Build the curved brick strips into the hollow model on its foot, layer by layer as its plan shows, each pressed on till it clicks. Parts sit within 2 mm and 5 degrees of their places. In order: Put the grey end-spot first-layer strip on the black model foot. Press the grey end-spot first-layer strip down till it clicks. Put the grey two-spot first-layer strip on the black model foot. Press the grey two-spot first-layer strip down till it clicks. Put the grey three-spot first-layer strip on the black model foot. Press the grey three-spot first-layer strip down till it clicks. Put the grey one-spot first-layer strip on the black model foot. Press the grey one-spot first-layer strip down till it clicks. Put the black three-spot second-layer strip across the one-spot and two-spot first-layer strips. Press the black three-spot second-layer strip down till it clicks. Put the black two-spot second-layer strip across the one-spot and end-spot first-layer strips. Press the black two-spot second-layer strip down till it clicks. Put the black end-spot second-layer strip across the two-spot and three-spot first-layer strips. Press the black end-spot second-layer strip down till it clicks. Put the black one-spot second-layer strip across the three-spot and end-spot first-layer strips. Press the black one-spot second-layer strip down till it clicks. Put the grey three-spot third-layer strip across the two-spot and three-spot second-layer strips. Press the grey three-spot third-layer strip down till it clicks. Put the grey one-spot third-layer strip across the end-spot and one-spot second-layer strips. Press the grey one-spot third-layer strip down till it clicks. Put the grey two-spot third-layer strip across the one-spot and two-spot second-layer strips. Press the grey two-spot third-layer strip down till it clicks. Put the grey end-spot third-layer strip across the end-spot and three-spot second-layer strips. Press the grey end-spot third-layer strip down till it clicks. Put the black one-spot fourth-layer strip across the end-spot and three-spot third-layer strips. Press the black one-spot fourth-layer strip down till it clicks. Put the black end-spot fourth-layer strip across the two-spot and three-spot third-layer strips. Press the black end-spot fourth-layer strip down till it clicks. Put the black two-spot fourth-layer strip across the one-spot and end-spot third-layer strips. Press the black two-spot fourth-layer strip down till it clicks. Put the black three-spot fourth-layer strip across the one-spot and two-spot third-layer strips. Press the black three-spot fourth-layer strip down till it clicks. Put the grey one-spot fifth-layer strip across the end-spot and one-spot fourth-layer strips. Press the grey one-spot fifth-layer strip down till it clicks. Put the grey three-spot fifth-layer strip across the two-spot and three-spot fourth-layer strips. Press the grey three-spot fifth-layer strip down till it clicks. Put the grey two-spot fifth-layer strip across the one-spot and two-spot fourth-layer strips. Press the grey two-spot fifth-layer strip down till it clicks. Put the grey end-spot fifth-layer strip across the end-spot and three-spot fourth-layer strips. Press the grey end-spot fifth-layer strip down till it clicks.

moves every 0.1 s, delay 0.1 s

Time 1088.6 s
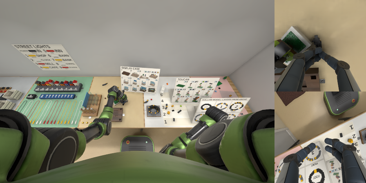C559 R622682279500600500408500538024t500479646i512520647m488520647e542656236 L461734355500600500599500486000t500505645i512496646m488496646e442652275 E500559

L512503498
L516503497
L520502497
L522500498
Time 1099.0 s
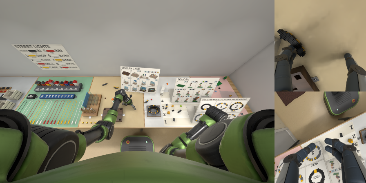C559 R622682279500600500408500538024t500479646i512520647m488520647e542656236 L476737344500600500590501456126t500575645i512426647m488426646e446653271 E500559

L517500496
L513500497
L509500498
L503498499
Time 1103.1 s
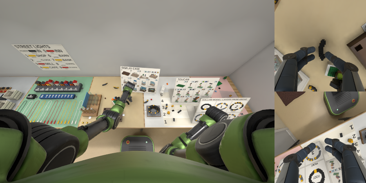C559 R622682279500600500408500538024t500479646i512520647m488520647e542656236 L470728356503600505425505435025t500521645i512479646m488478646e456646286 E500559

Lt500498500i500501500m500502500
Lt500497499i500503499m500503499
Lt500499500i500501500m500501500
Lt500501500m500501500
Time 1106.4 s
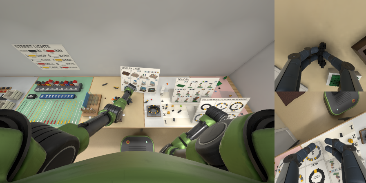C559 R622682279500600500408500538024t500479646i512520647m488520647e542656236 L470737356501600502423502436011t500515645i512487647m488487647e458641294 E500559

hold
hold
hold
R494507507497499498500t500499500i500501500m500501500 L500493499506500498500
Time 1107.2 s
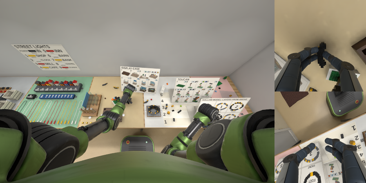C559 R618687284505600492407508535025t500478646i512521647m488520647e543656234 L470731356504599514426512434011t500515645i512487646m488487647e455647283 E500559

R459534549486483468500 L507467492515465486500
R456527551492477463500 L510470492511460484500
R453520551497473462500 L513472492507458482500
R450512549503469463500 L517474491503457481500
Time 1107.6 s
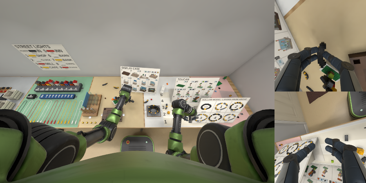C559 R606697301543588481412545514026t500478646i512521647m488521647e548656230 L473720354509594533459534415011t500515645i512487646m488487647e450653270 E500559

R446506547507466465500 L519475489498456480500
R441501543511464468500 L520476489494456480500
R436499540514462471500 L521476489491456481500m500504498
R430497534515460475500 L521477489487457484500
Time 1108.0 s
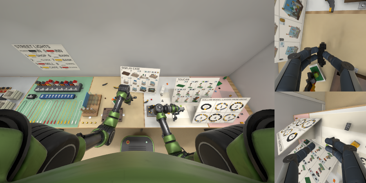C559 R590699317576564510437577489026t500478646i512521647m488521647e555656228 L480712351512592537513536407011t500514645i512487646m488486647e448655264 E500559

R426496529516459478500 L521478490484457487500
R422496522516459482500 L521478490481457491500
R421497515516459484500 L522478491480456493500
R420498506515459487500 L522478490480456496500
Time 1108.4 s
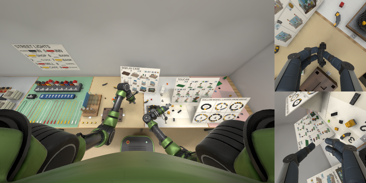C559 R565697328575538554466592482026t500478646i512521647m488521647e561656230 L487705348509596526560515421011t500514645i512487646m488487646e448655264 E500559

R420498499515459489500 L522479490481455498500
R420499491514459491500 L520480490483458501500
R422501484513459492500 L518482491486463502500
R424503476512460493500 L514486493490471502500
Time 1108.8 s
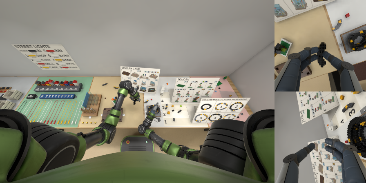C559 R538696329545518588487598487026t500478646i512521647m488521647e566655232 L494699345502600508591501458011t500514645i512487646m488487646e449654267 E500559

R426504470511460494500 L510490495493478502500
R434505467509463495500 L506494496496486502500
R444505467507467496500
R458505472505474497500
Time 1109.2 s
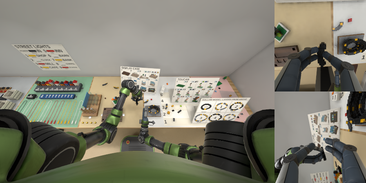C559 R513697320504504600498600496026t500478646i512521647m488521647e569655236 L497695343499600499598501481011t500514645i512487646m488487646e450654267 E500559

R470504478504481498500 L500499499
R482502486502488499500
R491501492
hold
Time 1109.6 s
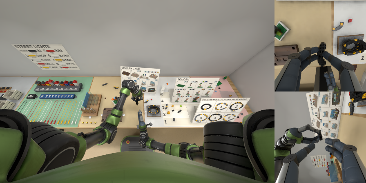C559 R503698313483500598500600500026t500478646i512521647m488521647e570655238 L497695343499600499598501482011t500514645i512487646m488487646e451654267 E500559

hold
hold
R497499509
R495500520
R493500529
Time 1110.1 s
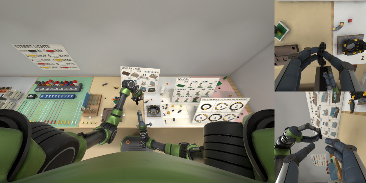C559 R502698314481500598500600500026t500478646i512521647m488521647e570655238 L497695343499600499598501482011t500514645i512487646m488487646e450654267 E500559

R492500531
R493500526
R494500520
R497500512
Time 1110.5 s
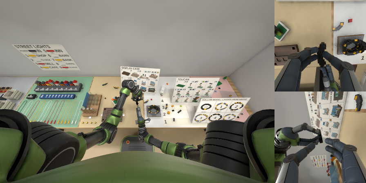C559 R500698323482500598500600500026t500478646i512521647m488521647e564656237 L497695343499600499598501482011t500514645i512487646m488487646e451654267 E500559

hold
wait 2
R500500499
hold
R500500502
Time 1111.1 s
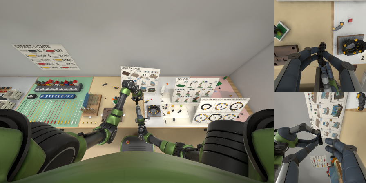C559 R499699326482500598500600500026t500478646i512521647m488521647e562656238 L497695343499600499598501482011t500514645i512487646m488487646e451654267 E500559

R499500507
R498500511
R497500512
R497500511
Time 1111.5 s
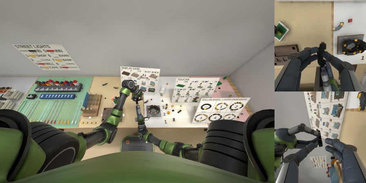C559 R499699328482500598500600500026t500478646i512521647m488521647e561656238 L497695343499600499598501482011t500514645i512487646m488487646e451654267 E500559

R498500509
R499499506
R499499503
hold
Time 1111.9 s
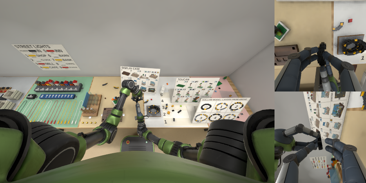C559 R498699331482500598500600500026t500478646i512521647m488521647e559657239 L497695343499600499598501482011t500514645i512487646m488487646e451654267 E500559

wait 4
R499500498
hold
hold
hold
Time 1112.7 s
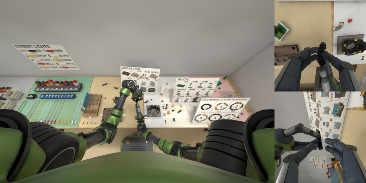C559 R498699331482500598500600500026t500478646i512521647m488521647e558657239 L497695343499600499598501482011t500514645i512487646m488487646e451654267 E500559

Rt500505500i500496500m500495500
Rt500506500i500495500m500494500
Rt500506500i500495500
Rt500506500i500495500m500494500
Rt500506500i500495500m500494500
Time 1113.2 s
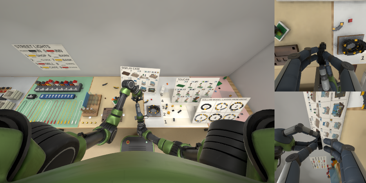C559 R498699331482500598500600500015t500484646i512516647m488515647e558657239 L497695343499600499598501482011t500514645i512487646m488487646e451654267 E500559

Rt500506500i500495500m500494500
Rt500506500i500495500m500494500
Rt500501499i500498500m500499499
Rt500505497i500497498m500495497
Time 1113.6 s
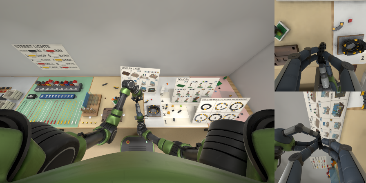C559 R498699331482500598500600500006t500488647i512512647m488511648e558657239 L497695343499600499598501482011t500514645i512487646m488487646e451654267 E500559

Rt500509495i500494497m500492496
Rt500513494i500492496m500490496
Rt500512495
Rt500510496 Lm500503499
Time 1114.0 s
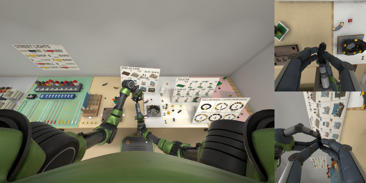C559 R498699332482500598500600500001t500492644i512511646m488508646e558657239 L497695343499600499598501482010t500514645i512487646m488488646e451654267 E500559

R500499499i500492497m500494498
Rt500506498i500493497m500495498
Rt500504499i500494498m500496499
hold
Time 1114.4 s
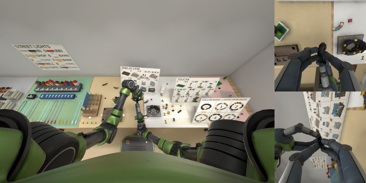C559 R498699332482500598500600500001t500492644i512511646m488508646e558657239 L497695343499600499598501482009t500514645i512487646m488490645e451654267 E500559

Rt500505498 Lt500498499i500502499
Lt500501500i500501500
Lt500502500i500498500m500498500
Lt500503500i500497500m500497500
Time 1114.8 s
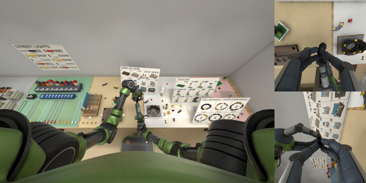C559 R498699332482500598500600500001t500491645i512511646m488508646e558657239 L497695343499600499598501482010t500515645i512486647m488490645e451654267 E500559

Lt500504500i500495500m500495500
Lt500508500i500492500m500491501
Lt500508500i500492500m500490501
Lm500491501
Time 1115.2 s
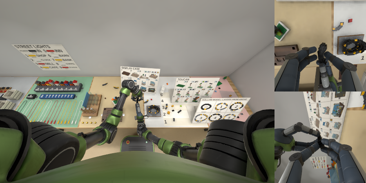C559 R498699332482500598500600500001t500491645i512511646m488507646e558657239 L497695343499600499598501482022t500521645i512481647m488483646e451654267 E500559

hold
hold
L500499499
L500498499
L500494499
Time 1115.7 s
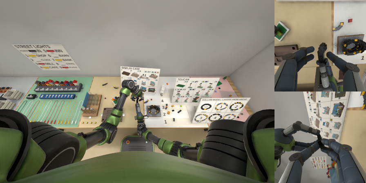C559 R498699332482500598500600500001t500491645i512511646m488507646e558657239 L497695343499600499598501482032t500525645i512476647m488476646e451654267 E500559

L500489499
L500480499
L500472499
L500468499
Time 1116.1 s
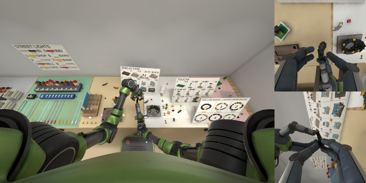C559 R498699332482500598500600500001t500491645i512511646m488507646e558657239 L497691343499600499598501482032t500525645i512476647m488476646e451654267 E500559

L500470499
L500477499
hold
hold
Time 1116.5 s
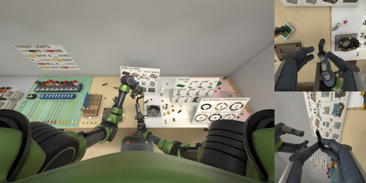C559 R498699332482500598500600500001t500491645i512511646m488507646e558657239 L497682343499600500598501482032t500525645i512476647m488476646e452653269 E500559

hold
hold
R500500499499500508500 L499499499500495500500
R500500499497500517500 L498499499500491500500
R499499499495500532500 L498500498500488500500
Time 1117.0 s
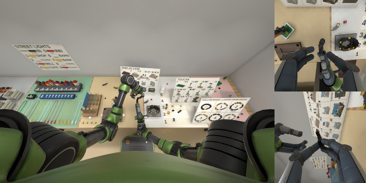C559 R498699332482500598499600499001t500491645i512511646m488507646e558657240 L497682343499600499598501483032t500525645i512476647m488476646e452653270 E500559

R499499499493500544500 L498500498500487500500
R499499499491500555500 L498500498500487500500
R500500499489500563500t500506498i500493497m500496498 L498500498500486500500
R500500499488499568500t500507497i500492497m500495498 L498500498500486500500
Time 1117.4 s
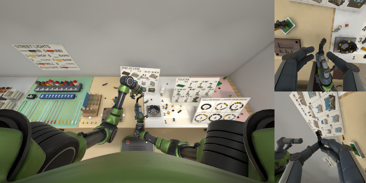C559 R498699332481499598457590492001t500491645i512511646m488507646e555657242 L497682343499600499600501497032t500525645i512476647m488476646e451654268 E500559

R500500499488499571500t500508496i500491496m500494497 L498501498500486500500
R500499499488499572500 L499500498500487500500
R500500499487499572500t500508497 L499500498501487500500
R500500499487498572500 L499500498501487501500
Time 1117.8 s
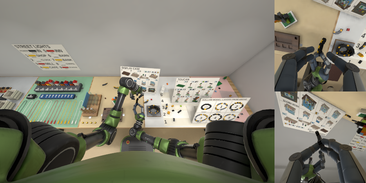C559 R498699332481497598407531483000t500492644i512511646m488507646e555657242 L496682343499600498599501513032t500525645i512476647m488476646e450654265 E500559

R500500498487498573500 L498500498501486501500
R501499498487497573500 L498500498500486500500
R501499498487497573500 L498500498500486500500
R501499499488496571500 L499500499500487500500
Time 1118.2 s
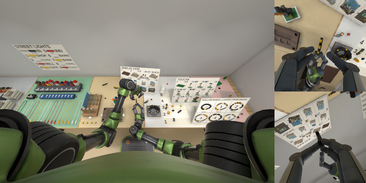C559 R498699332481495598415451482000t500492645i512511646m488507646e563656239 L495682342499600499596502528032t500525645i512476647m488476646e449655263 E500559

R500499499488496570500 L499500498500487500500
R500499499488496569500 L498500499500487500500
R500498499489495566500 L498500498500486500500
R500498499491496557500 L498500498501486501500
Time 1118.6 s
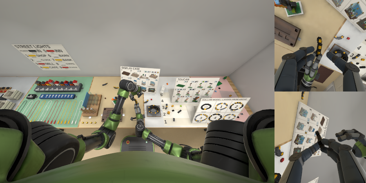C559 R498699332482494598478403490000t500492645i512511646m488507646e571654232 L495682342499600498591502542032t500525645i512476647m488476646e449655261 E500559

R501499499493496545500 L498500498501487501500
R501500498495497528500 L499500499501491500500
L499500499
hold
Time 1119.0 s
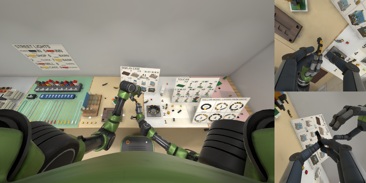C559 R498699332483493598535406499000t500492645i512511646m488507646e574653226 L494683342499600498584502555032t500525645i512476647m488476646e448656259 E500559

hold
hold
L499507498
L499514498
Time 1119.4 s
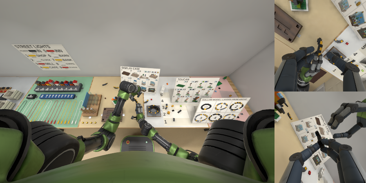C559 R498699332482493598538408500000t500492645i512511646m488507646e574652225 L494683342499600499583502556032t500525645i512476647m488476646e448656258 E500559

L499521498
L499522498
L499522499
L499520499500499500500
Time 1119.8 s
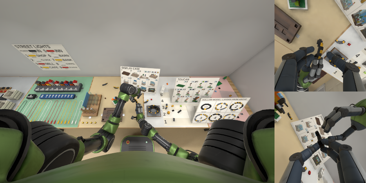C559 R498699332482493598538407500000t500492645i512511646m488507646e574652225 L494689342499600498583502556032t500525645i512476647m488476646e447656257 E500559

L499517498
L499514498
hold
hold
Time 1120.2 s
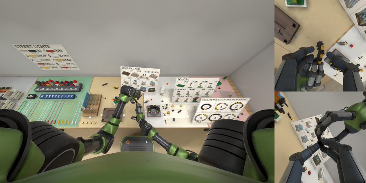C559 R498699332482493598538407500000t500492645i512511646m488507646e574652225 L494695342499600498582502556032t500525645i512476647m488476646e447656255 E500559

hold
hold
Lt500495500i500505500m500504500
hold
Ri500490496m500495498 Li500505500m500504500
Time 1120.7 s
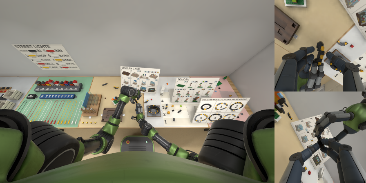C559 R498699332482493598538407500000t500492645i512511646m488507646e574652225 L494696342499600498582502557028t500523645i512478647m488478646e446656255 E500559

Lt500495500i500505500m500504500
Li500505500m500504500
Lt500496500i500505500m500504500
Lt500495500i500505500m500504500
